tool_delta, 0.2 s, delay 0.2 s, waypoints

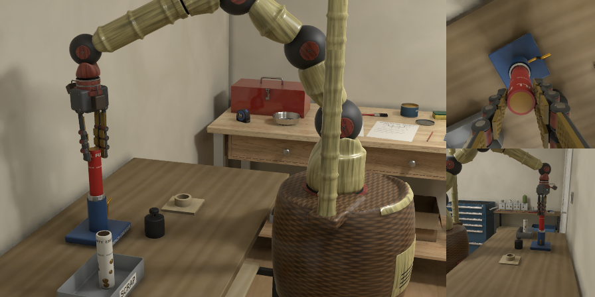R -352 524 1556, 1 100 0, 65 -1 76, 34. Camera 1628, 0 31 95, 100 0 0

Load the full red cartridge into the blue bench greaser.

R500499542500500500497
